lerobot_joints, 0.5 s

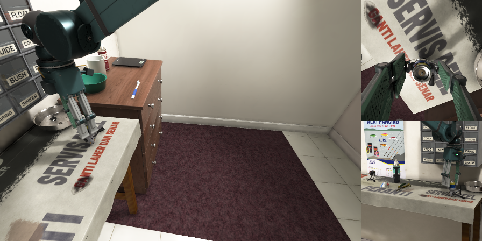R joints 2 60 120 1 94 -79, 1098 -24 91, -7 1 -100, 98 -21 -7, 71. Torso joints 170. Camera 608 302 495, 28 -76 -59, -92 -38 6
{"j1.pos": 1.5, "j2.pos": 59.9, "j3.pos": 119.7, "j4.pos": 0.8, "j5.pos": 93.8, "j6.pos": -79.4, "grip.pos": 43, "t1.pos": 169.9}

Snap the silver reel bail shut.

{"j1.pos": 2.1, "j2.pos": 59.6, "j3.pos": 120.1, "j4.pos": 3.9, "j5.pos": 93.0, "j6.pos": -79.5, "grip.pos": 38, "t1.pos": 169.9}
